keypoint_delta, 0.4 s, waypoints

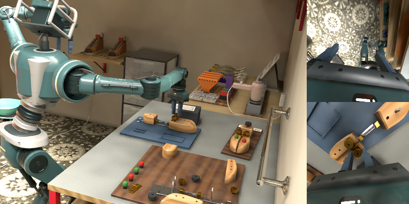R 164 637 1716, 0 100 -1, -68 0 74, 30. L -473 412 2006, 0 100 0, 70 0 -72, 110. Base. Camera 728, 2 32 95, 100 -7 0

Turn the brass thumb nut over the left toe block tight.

R500500500493499508508499492
